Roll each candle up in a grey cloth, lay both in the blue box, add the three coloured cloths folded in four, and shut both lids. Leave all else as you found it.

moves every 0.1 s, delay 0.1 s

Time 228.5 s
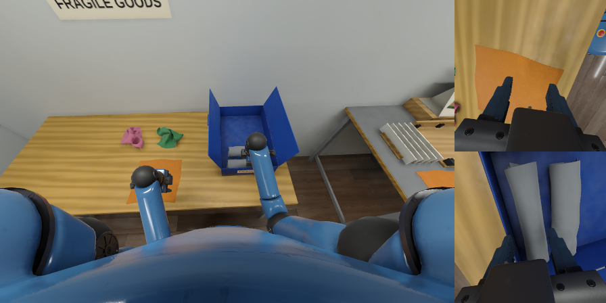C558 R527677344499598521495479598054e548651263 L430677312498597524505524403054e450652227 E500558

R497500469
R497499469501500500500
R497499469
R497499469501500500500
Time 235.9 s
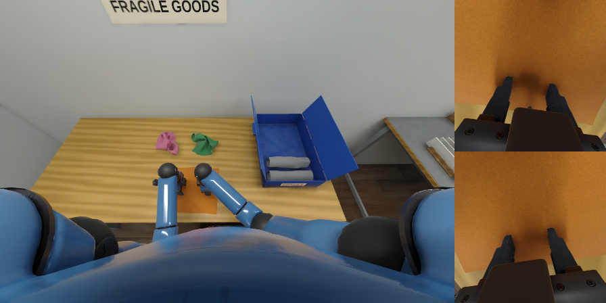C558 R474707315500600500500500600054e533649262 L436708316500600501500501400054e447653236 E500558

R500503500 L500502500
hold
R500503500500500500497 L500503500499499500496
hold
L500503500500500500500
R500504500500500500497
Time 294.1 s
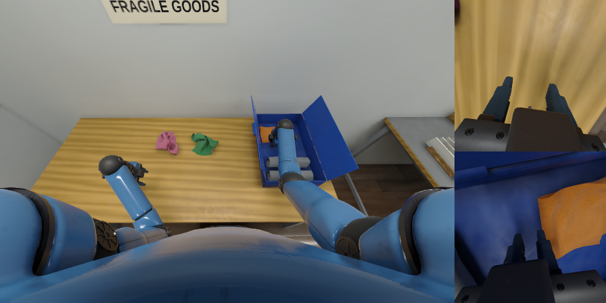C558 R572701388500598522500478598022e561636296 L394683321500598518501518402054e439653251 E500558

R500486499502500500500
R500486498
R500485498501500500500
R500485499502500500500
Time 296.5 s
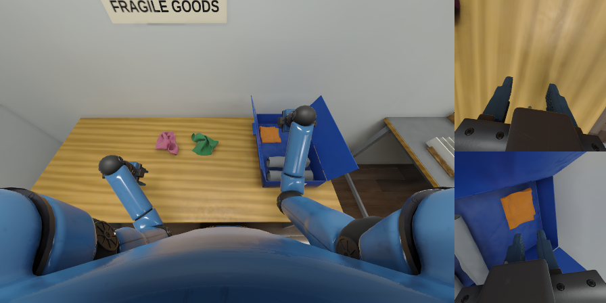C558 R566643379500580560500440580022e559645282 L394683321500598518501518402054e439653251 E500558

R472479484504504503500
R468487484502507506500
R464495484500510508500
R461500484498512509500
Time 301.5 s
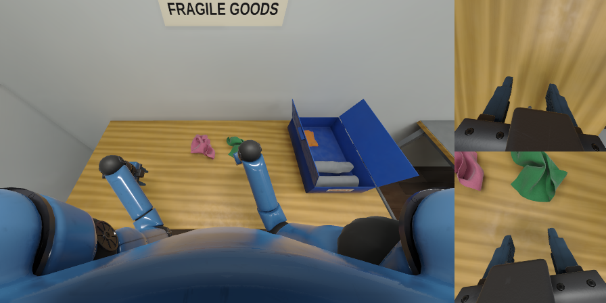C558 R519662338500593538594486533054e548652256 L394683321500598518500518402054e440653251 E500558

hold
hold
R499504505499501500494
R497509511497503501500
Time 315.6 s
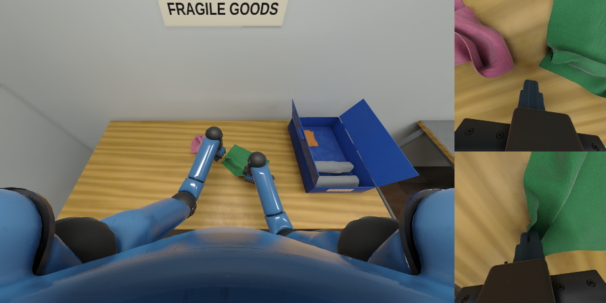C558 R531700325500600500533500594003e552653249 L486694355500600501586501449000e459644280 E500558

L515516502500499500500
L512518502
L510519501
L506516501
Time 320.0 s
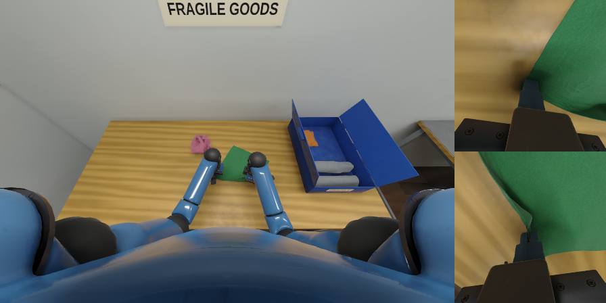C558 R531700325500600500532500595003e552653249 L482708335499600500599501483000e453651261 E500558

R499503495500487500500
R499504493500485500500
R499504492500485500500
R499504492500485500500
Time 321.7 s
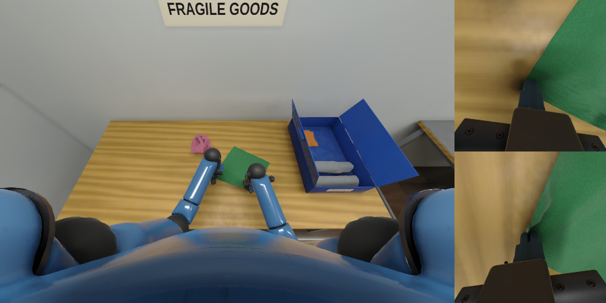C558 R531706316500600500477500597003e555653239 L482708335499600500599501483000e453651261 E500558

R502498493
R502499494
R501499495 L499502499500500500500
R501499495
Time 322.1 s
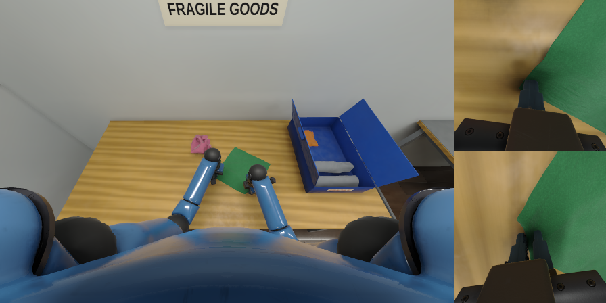C558 R531706313500600499478501597021e556653237 L482708335499600500599501483000e453651261 E500558

R502500493
R502500490
R503500487
R504500486
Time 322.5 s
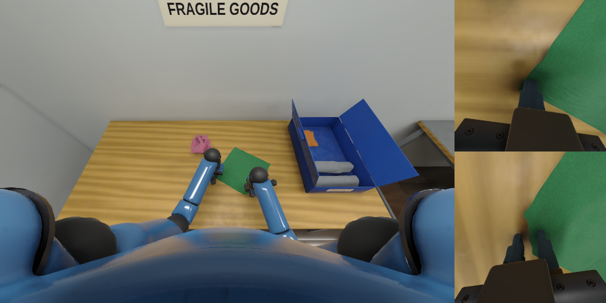C558 R532706310500600499477501597024e557653234 L482708335500600500599501483000e453651260 E500558

R504500484
R504500484
R504499484
R503498484
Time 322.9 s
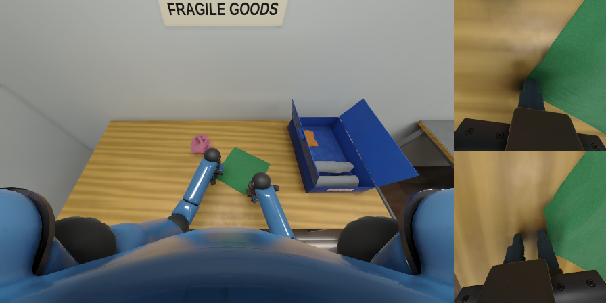C558 R534706303500600500477500597024e559652227 L482708335500600500599501483000e453651260 E500558

R502498490
hold
hold
hold
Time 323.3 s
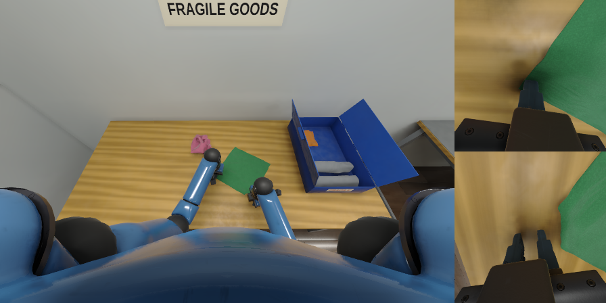C558 R535705299500600500477500597024e561651223 L482708335500600500599501483000e453652261 E500558

hold
R500492503501502500506 L500493501499502500510
R501485505501504499530 L501485502499505500540
R502484508500506499500 L503483504500509499540
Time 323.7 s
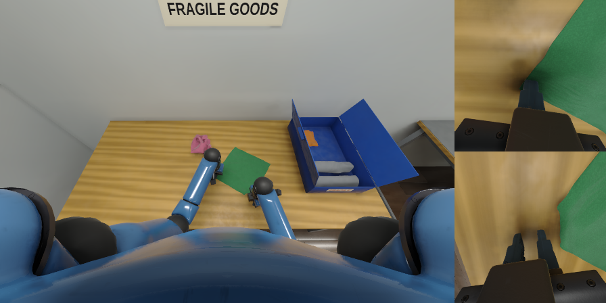C558 R535704299500600500479500598024e560651223 L482707335499600500598500482000e453651261 E500558

R502487510500506500500 L505486504500512500540
R502492511500506500500 L505490504500514500540
R502495511500507500500 L505494505500516500540
R503496511500507500500 L505495505500516500526
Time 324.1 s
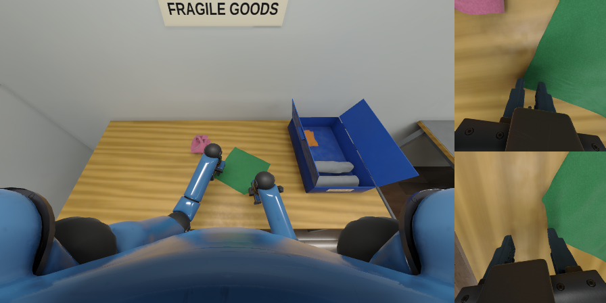C558 R536698303500600500487500599054e559652227 L484700336500600500594500466028e454651263 E500558

R503497510500506500500 L506495505500516500500
R502497510500506500500 L506496504500516500500
R502497510500507500500 L505496504500516500500
R502497511500507500500 L505495505500516500500
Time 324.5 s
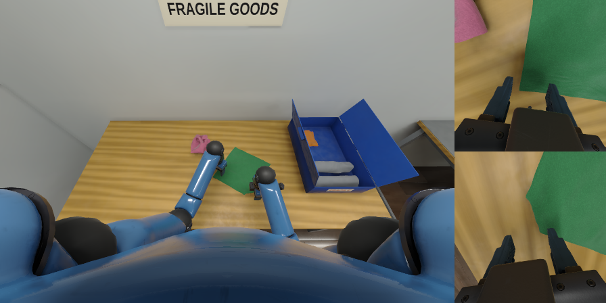C558 R537697308500600500497500600054e557653231 L486698338500600500583500444054e456650266 E500558

R502497511500506500500 L505495505500516500500
R502497511500506500500 L505496505500516500500
R502497511501506500500 L505496505500516500500
R502497510500507500500 L506496505500516500500
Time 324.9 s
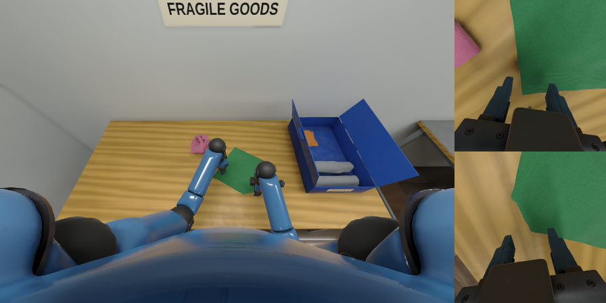C558 R538696312500600500507500600054e555653236 L489697341500600500566500425054e457649268 E500558

R501497510500507500500 L506496504500516500500
R501499510500506500500 L506498504500516500500
R501500510500506500500 L507499505500516500500
R501501510500506500500 L509501506500516500500
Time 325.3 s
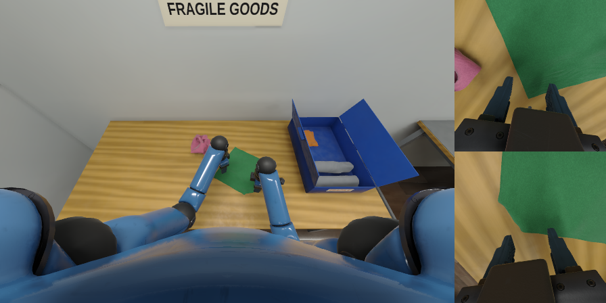C558 R539695317500600500517500599054e554653240 L491695343500600500546500411054e459648271 E500558

R501502509500505500500 L509502505500516500500
R501502509500505500500 L509502505500516500500
R500502508500506500500 L509501506500516500500
R500502508500506500500 L509502505500516500500
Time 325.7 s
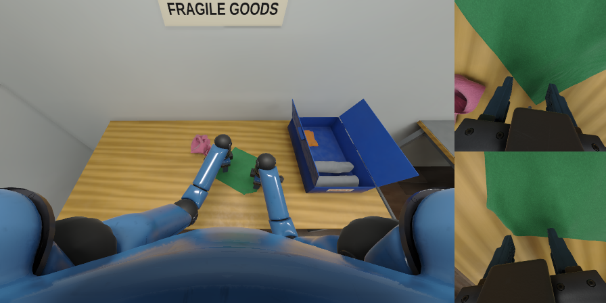C558 R539695321500600500526500597054e554653244 L495696345500600500523500403054e461647274 E500558

R501502509501506500500 L509502505500516500500
R501502509501506500500 L509502505500516500500
R500502509500505500500 L508502505500515500500
R500502509500505500500 L508502505500515499500
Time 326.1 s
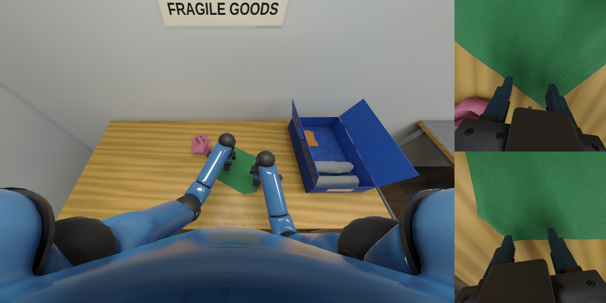C558 R539696325500600500534499594054e553653247 L499697347499600499498499400054e463645277 E500558

R501501509500506500500 L509502505500516499500
R501502509500506500500 L509502505501516500500
R500502509500506500500 L509501505501516500500
R500502509500506500500 L509502505500516500500
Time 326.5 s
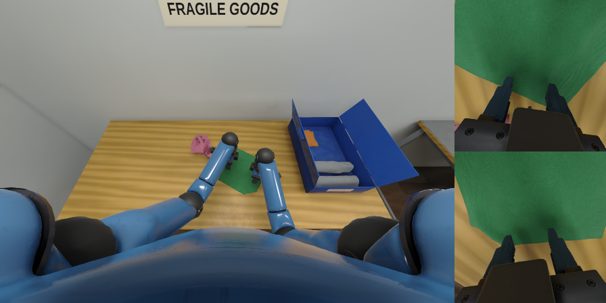C558 R539697329500600500542500591054e552653251 L503698350500600500474500403054e466643279 E500558

R501504508500505500500 L509504505500515500500
R501510507500504500500 L507510505500513500500
R500515506500503500500 L505516503500510500500
R500518503500502500500 L503518501500506500500
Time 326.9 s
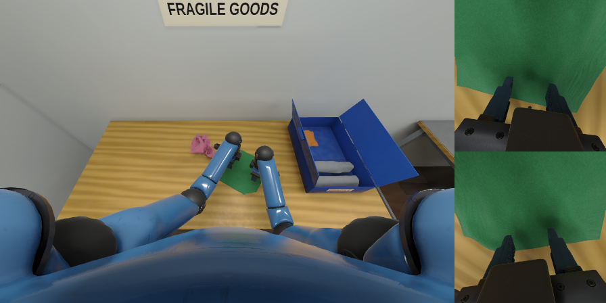C558 R540700333500600500549500587054e552653255 L507700352499600500453500412054e468641282 E500558

R500517500 L501517501
R500511499 L500510500
hold
hold
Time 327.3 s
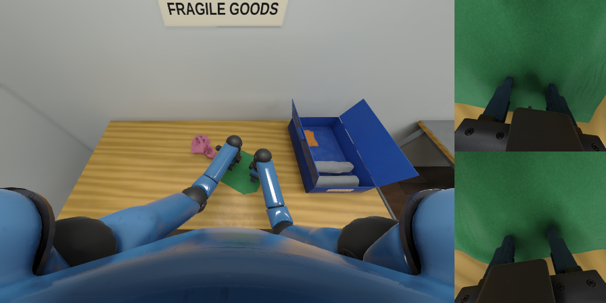C558 R540707334500600500551500586054e552653255 L507707353499600500448500414054e469641283 E500558

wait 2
L500500500
R500501500 L500501500
R500502500 L500502500
L500503500
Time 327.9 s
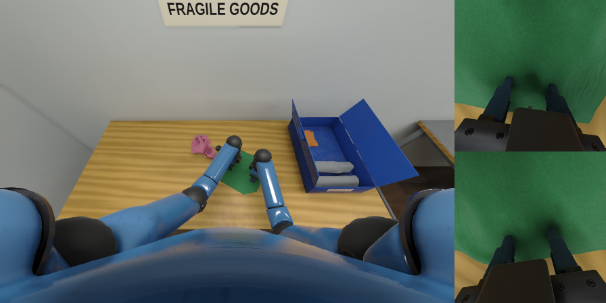C558 R540707334500600500551500586054e552653255 L507707352499600500449500414054e469641283 E500558

R500501500
R500502500 L500504500
R500502500
R500503500
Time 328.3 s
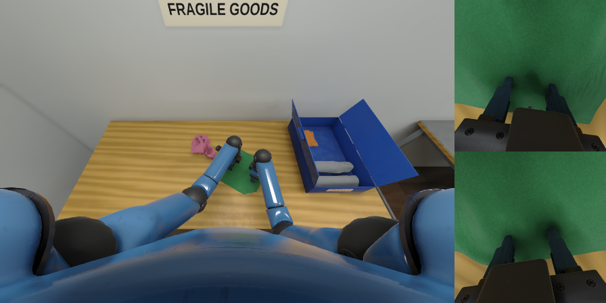C558 R540707334500600500551500586053e552653255 L507708353500600500449500414054e469641284 E500558

R500503500500500500495 L499503500500500500495
R499503501
R499503501500500499490 L499504500500500500490
R499503501 L498504501
R499503501500500500493 L498504501500500500492
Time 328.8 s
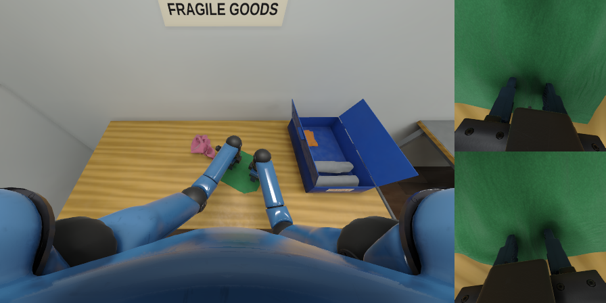C558 R539707334501600500551500586043e552653256 L507708353500600500448500414044e469641284 E500558

L498504501
R499503502501500500493 L498504501500500500494
hold
R499503501500500500494 L498504501500499500494
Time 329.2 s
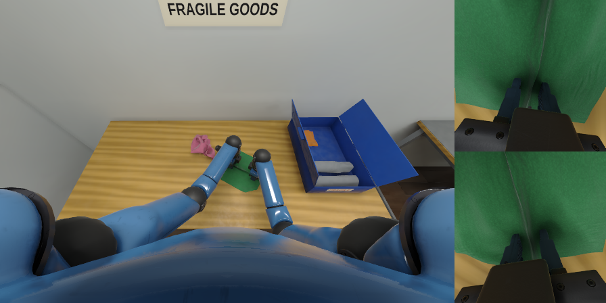C558 R539707334500600500551500586030e552653256 L507708353500600500448500414030e468641284 E500558

R499503501 L497504501
R498503502500500500494 L497504501500500500494
hold
R499503502500500499494 L498504501500500501494
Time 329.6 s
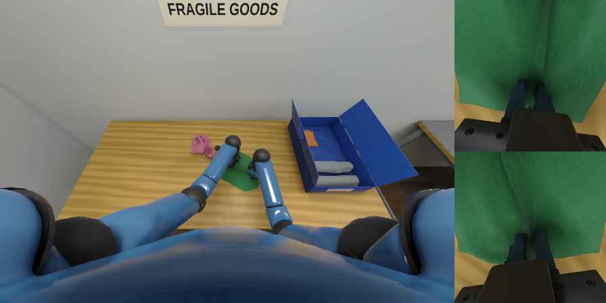C558 R538707335500600500551500586018e552653256 L506708354500600500449500414019e468641284 E500558

L497504502
R499503502500500500494 L498504502500500500493
R499503502500501500494 L498504501500500500493
R499503501 L498505500
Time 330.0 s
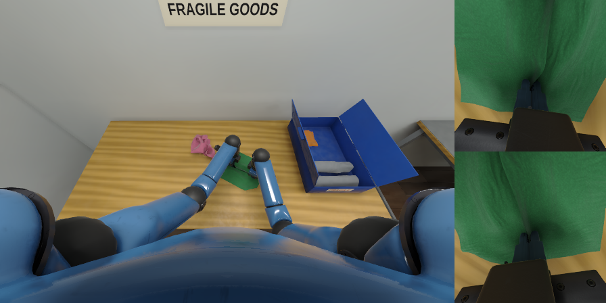C558 R538707335501600500551500586004e551653257 L506708354500600501449500414005e468641284 E500558

R499503501500500500500
L498504500
hold
L498505501
hold
R500504501
hold
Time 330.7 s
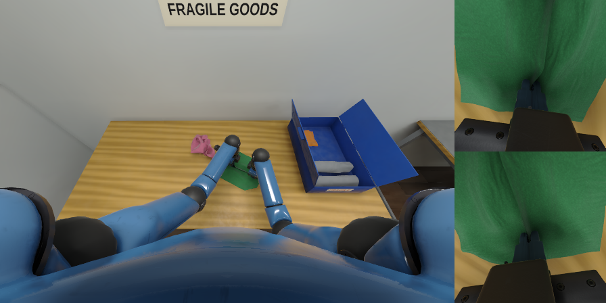C558 R538707335501600500551500586004e551653257 L506708354500600501449501414004e468641285 E500558

hold
R499498500 L498499499
R499492499 L498492499
R498484499501499500495 L498484497500499500495
R498478497502498500500 L497478494501497499500
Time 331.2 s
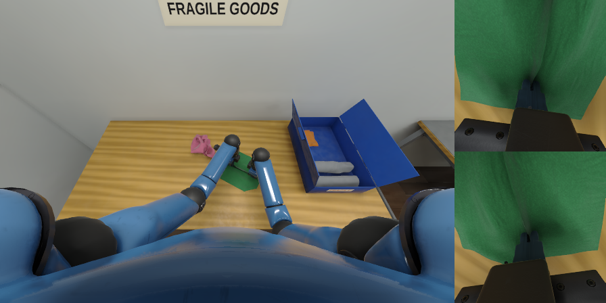C558 R537705334501600500551500586003e551653255 L505705353500600500449500414003e468641282 E500558

R497477495502497499500 L495477491502496499500
R497478495502496499500 L494477490502496499500
R497478495502495499500 L494478490502496499500
R497479496503495499500 L494480491502495499500
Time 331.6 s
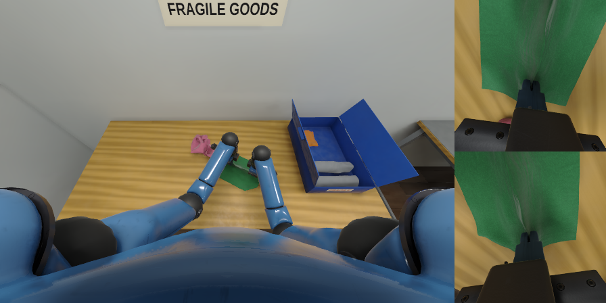C558 R536695333501600503546496589002e551653255 L503695350501600503454504411002e465644279 E500558

R496481496503494498500 L493482489502494499500
R495483495502493498500 L492483486503493499500
R495484493502492499500 L491484483503492499500
R494485493502491500500 L491485482502491499500
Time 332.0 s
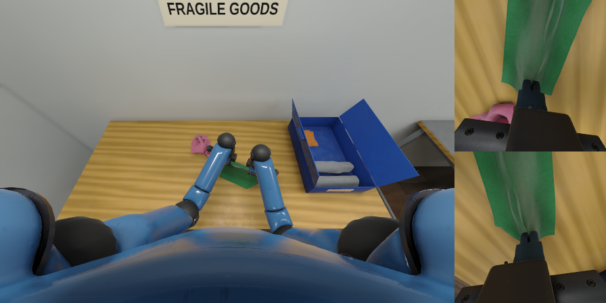C558 R534687330503600508537492592002e551653252 L500687344503600508463508408002e462647272 E500558

R494486493502491499500 L491486482502491499500
R494487494503491499500 L491487483502491500500
R494487494503491500500 L491488483502490500500
R494487493502490500500 L491488482502490499500
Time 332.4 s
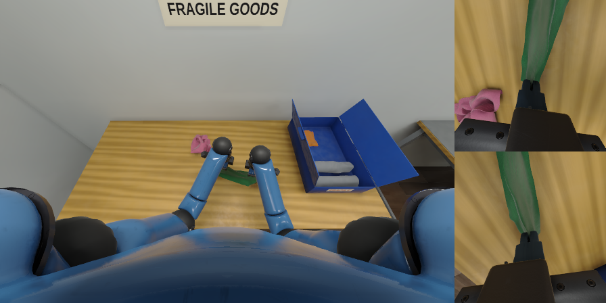C558 R532681328503599512524488596002e552653250 L496681336502599512476512404002e458650265 E500558

R493489492502490499500 L490488480502491499500
R492490492502491499500 L490489480502491500500
R491491492502491500500 L490491480501490500500
R491492492502490500500 L490493480501490500500
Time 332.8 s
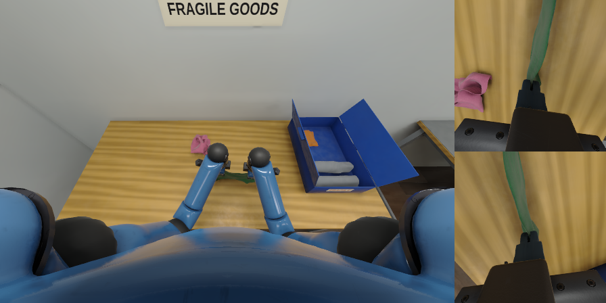C558 R529676324502599516510484598002e552653248 L492676328501599515490515402002e455652258 E500558

R493494494501492500500 L492496484502493500500
R496496496501495500500 L495498490502495500500
R497498498 L498499495
R499500499500499500500
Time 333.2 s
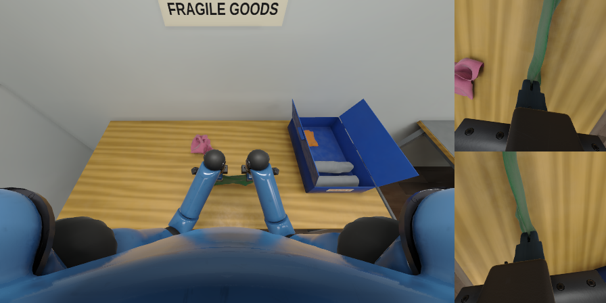C558 R526674322500598518500482598002e553653246 L489674322500598518500518402002e451653251 E500558

hold
hold
hold
hold
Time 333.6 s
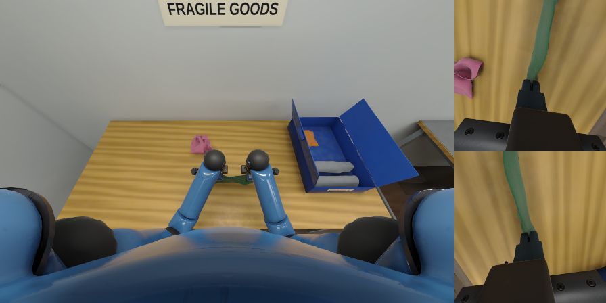C558 R526674322500598517500483598002e553653246 L489674322500598518500518402002e451653251 E500558

hold
hold
hold
R500499500
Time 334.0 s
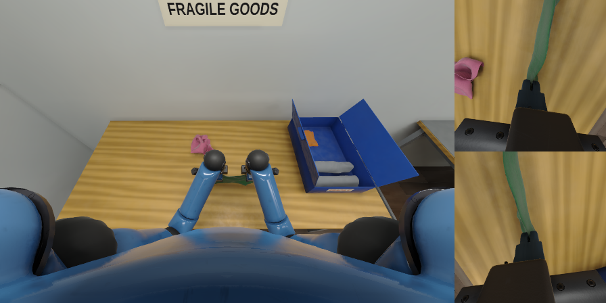C558 R526674322500598518500482598002e553653246 L489674322500598518500518402002e451653251 E500558

hold
hold
hold
hold
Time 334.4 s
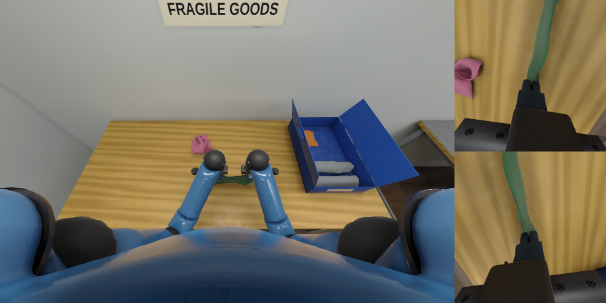C558 R526673322500598518500482598002e553653246 L489674322500598518500518402002e451653251 E500558

R499490505504500500500 L500490505504500500500
R499436530524500500500 L500435530524500500500
R500399547539500500500 L501397546538499500500
R501478516513500499500 L500476515512499500500
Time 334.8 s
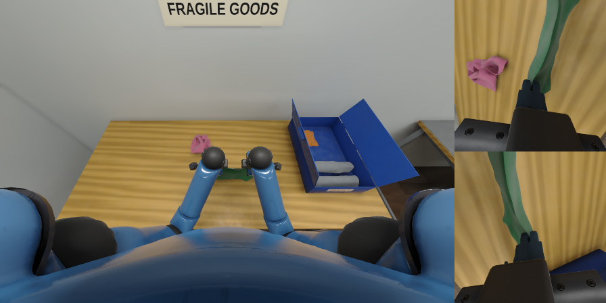C558 R526655330499592540500460592002e551653249 L489656330500592540500540408002e453653253 E500558

R501577478480500499500 L500576477480500500500
R501578473478500500500 L499578474478500500500
R500529487 L499529488
hold
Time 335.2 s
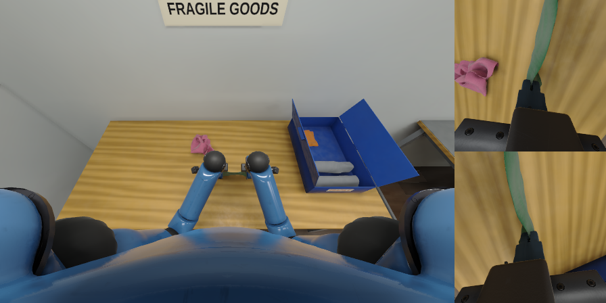C558 R526672326500596528499472596002e553654245 L489672326500596528501528404002e451653250 E500558

R500500499499500500500 L500500499
hold
hold
hold
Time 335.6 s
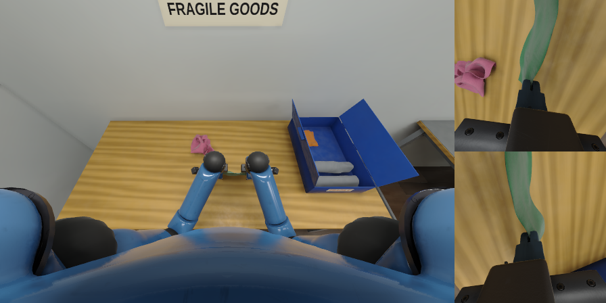C558 R526672326500596527499473596002e553653245 L489672326500596527501527404002e451653250 E500558

hold
R500500501
hold
hold
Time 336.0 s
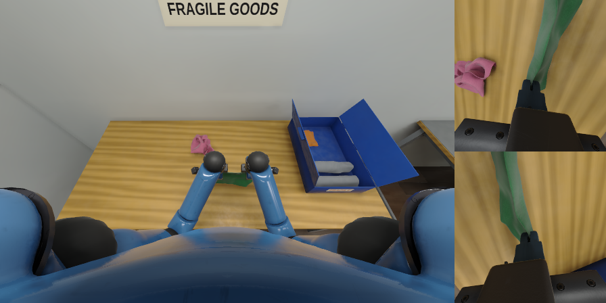C558 R526673326500596527499473596002e553653245 L489672326500596527501527404002e451653250 E500558

hold
hold
hold
hold
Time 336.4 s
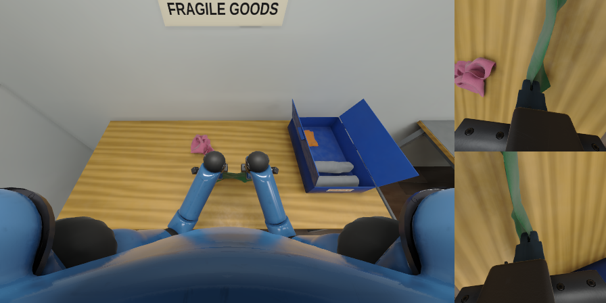C558 R526673326500596527499473596002e553653245 L489672326500596527501527404002e451653250 E500558

hold
hold
hold
R500500505 L500500505499500500500
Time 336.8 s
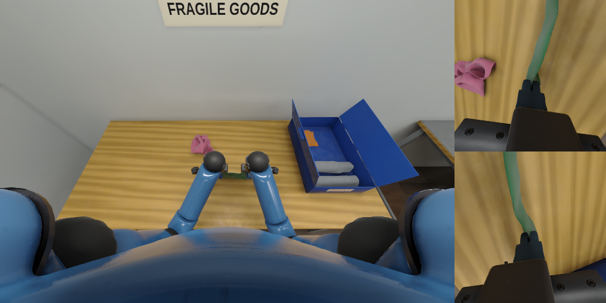C558 R526673326500596527499473596002e553653245 L489672326500596527501527404002e451653250 E500558

R500501511499500500500 L500500511
R501501517 L500501517498500500500
R501501521498500500500 L500502522498500500500
R500501523498500500500 L500501524498500500500
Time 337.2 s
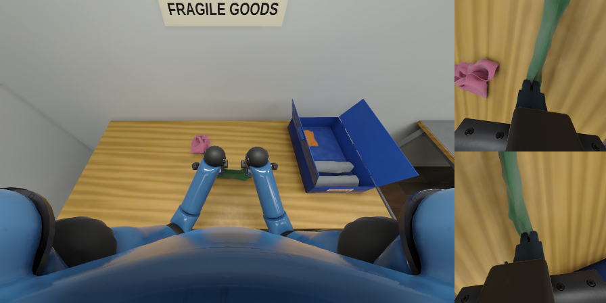C558 R526673332500597526500474597002e552653249 L489673331500597525501525403002e453653254 E500558

R500501522498500500500 L500501522
R500502517 L500503518499500500500
R500504511499500500500 L501505512498500500500
R500508502498500500500 L500508502
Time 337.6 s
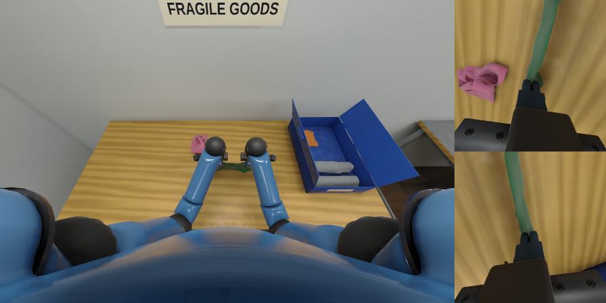C558 R526674340500597523500477597002e549652257 L489674340500597523501523403002e456651261 E500558

R500511494 L500510494499500500500
R500513487 L500512487
R500513482 L500513482500500500500
R500511480501500500500 L500512480501500500500
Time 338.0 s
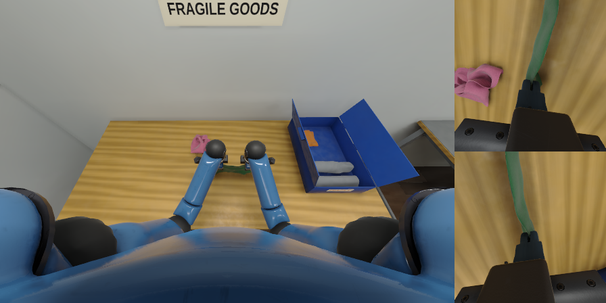C558 R526679337500598522500478598002e550653255 L489679337500598521501521402002e455651260 E500558

R500511480502500500500 L500511479502500500500
R500511480503500500500 L500511480503500500500
R500512481503500500500 L500512481502500500500
R500512481503500500500 L500512481502500500500
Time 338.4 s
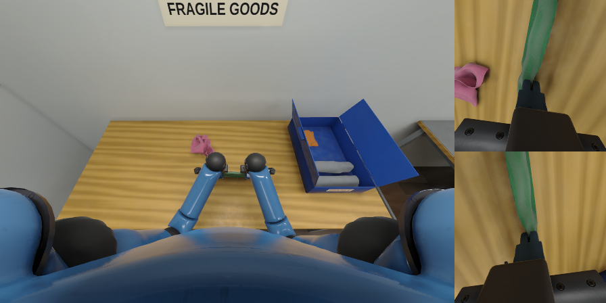C558 R526684328500597525500475597002e553653245 L489684328500597525500525403002e450653250 E500558

R500513482503500500500 L500513482503500500500
R500513482503500500500 L500514482503500500500
R500513482503500500500 L500514482503500500500
R500514482503500501500 L500514482503500500500
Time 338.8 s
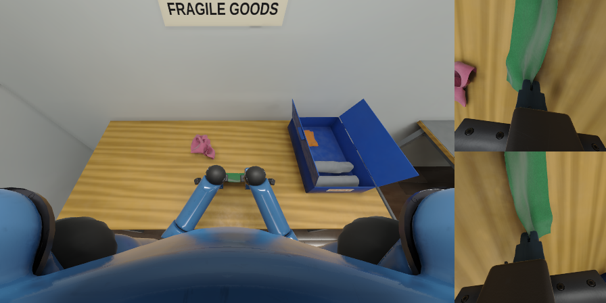C558 R526690320500595530500470595002e558653234 L489690320499596529501529404002e445653241 E500558

R500515483503499501500 L500514482503500499500
R500514483503500500500 L500514483503500499500
R500514483502500500500 L500515483503500500500
R500515483502500500500 L500515483502500500500
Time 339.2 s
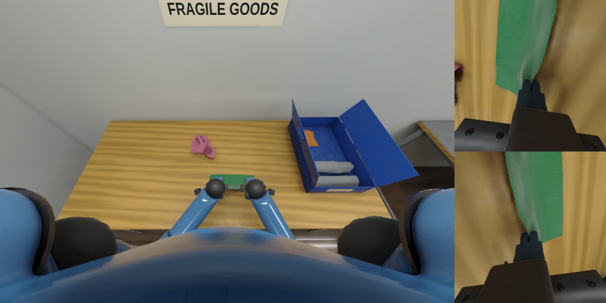C558 R526696313500594534500466594002e564651224 L489696313500594533501533406002e438653234 E500558

R500515483503500500500 L500515483502500500500
R500515482 L500515483502500500500
R500514483502500500500 L500514483502500500500
R500510486 L500510486
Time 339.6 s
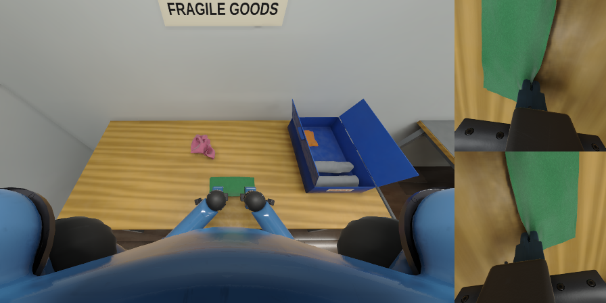C558 R526703305500593537500463593002e571648218 L489703305500593536501536407002e432651229 E500558

R500506490 L500506490
R500503495 L500503495
L500501499
hold
